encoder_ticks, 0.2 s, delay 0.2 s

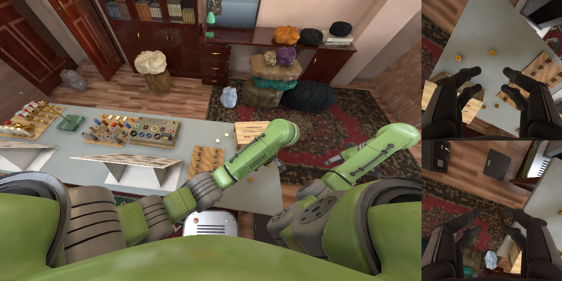R joints 54 5 52 62 76 -165 -84, 348 -573 205, 1 0 -100, -26 97 0, 38, tips 18 -27 146, 18 27 147, -18 27 147, -18 -27 146. L joints -57 15 44 56 113 155 110, 356 -220 206, 1 0 -100, -50 87 0, 38, tips 18 27 147, 18 -27 147, -18 -27 147, -18 27 147. Torso joints 786. Base. Camera 98 -3 822, 53 1 -85, 2 -100 0
2666,2100,2634,2757,2907,171,1095,38,18,-27,146,18,27,147,-18,27,147,-18,-27,146,1405,2224,2548,2687,3339,3812,3299,38,18,27,147,18,-27,147,-18,-27,147,-18,27,147,786,0,0,2048

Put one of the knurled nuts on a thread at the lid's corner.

2665,2103,2632,2757,2906,172,1095,38,18,-27,146,18,27,147,-18,27,147,-18,-27,146,1407,2226,2545,2687,3340,3811,3299,38,18,27,147,18,-27,147,-18,-27,147,-18,27,147,786,0,0,2048
